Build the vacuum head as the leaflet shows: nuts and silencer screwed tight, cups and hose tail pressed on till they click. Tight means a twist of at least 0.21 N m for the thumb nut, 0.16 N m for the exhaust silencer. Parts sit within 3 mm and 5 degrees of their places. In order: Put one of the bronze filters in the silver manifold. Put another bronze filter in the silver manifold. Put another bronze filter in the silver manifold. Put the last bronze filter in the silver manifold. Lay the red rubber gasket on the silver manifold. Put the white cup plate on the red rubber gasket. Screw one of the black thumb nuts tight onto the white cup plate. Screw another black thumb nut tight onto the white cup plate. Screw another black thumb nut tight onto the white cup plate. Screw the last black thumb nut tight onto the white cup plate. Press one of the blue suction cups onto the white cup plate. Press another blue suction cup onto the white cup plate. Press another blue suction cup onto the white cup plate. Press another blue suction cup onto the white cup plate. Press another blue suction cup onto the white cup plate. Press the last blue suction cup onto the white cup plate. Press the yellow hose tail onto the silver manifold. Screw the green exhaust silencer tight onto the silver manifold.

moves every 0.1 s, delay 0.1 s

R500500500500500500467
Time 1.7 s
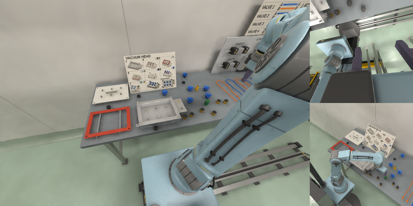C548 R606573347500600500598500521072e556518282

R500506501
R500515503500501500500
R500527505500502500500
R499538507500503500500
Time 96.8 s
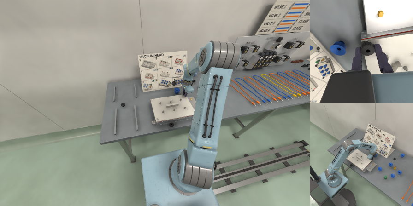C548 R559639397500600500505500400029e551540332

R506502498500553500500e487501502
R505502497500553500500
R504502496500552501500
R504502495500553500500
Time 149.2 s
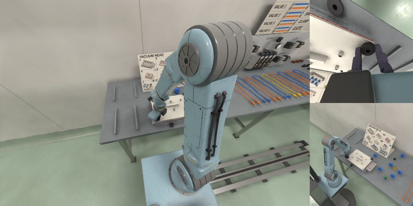C548 R509639340500600500426500432029e527521297

R500501498500517500500
hold
R499501500
hold
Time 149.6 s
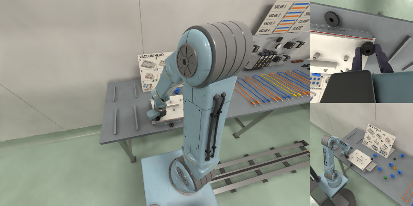C548 R509639339500600500417500445029e526521296

R499501500500499500514
R499501500500499500510
hold
hold
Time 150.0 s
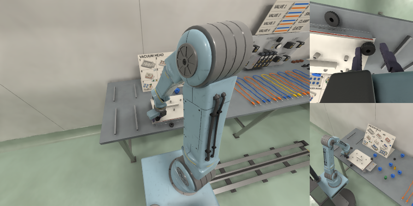C548 R509639339500600500417500445039e526521296

R499500500500498500500
R500500502500491500500
R500500504500482501500
R498501504500467501500
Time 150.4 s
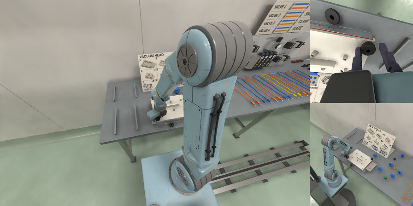C548 R510639340500600500425500434039e527521297

R494501504500454500500
R492500503500448499500
R492500502500447500500
R492500500500447500500
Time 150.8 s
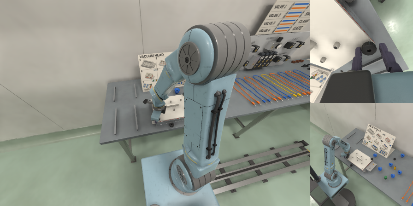C548 R507639341500600500491500400039e528522299

R492500499500448500500
R492500497500447500500
R493500495500447500500e508500504
R494500493500448500500
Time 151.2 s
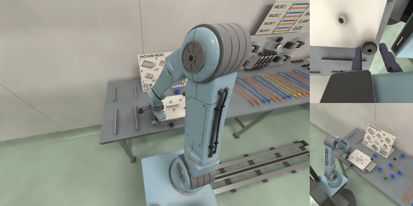C548 R504639340500600500557500418039e529522300

R496500493500448500500
R497500492500448500500
R499500492500447500500
R501500492500448500500
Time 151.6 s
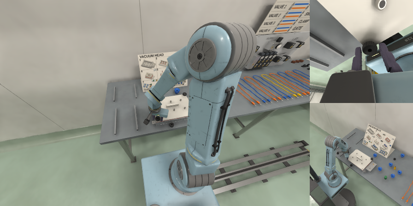C548 R502639337500600500600500495039e534522301

R502500492501448500500
R504500492501447500500
R505500493500448500500e513500502
R506500495500449500500
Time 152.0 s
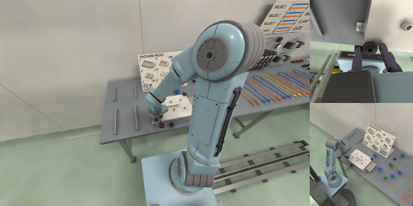C548 R503640333500600500574500568039e538522301

R508500496500447500500
R508500498500447500500
R508500500500447500500
R508500501500448500500
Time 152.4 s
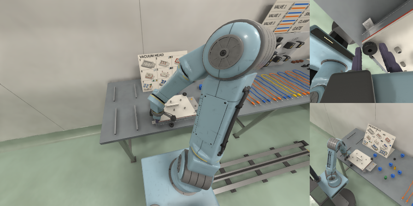C548 R506640332500600500512500599039e543522302

R508500502500447500500e521505508
R508500504500448500500e523506511
R507500505500450500500e522507511
R504500505500458500500e518507511
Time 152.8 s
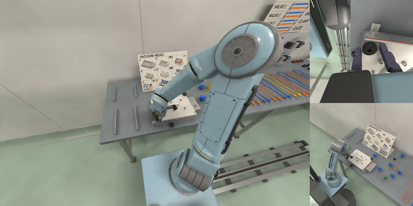C548 R510639334500600500429500571039e553525307

R501500505500470500500
R499500504500481500500
R499500502500490500482
R499500501500496501500
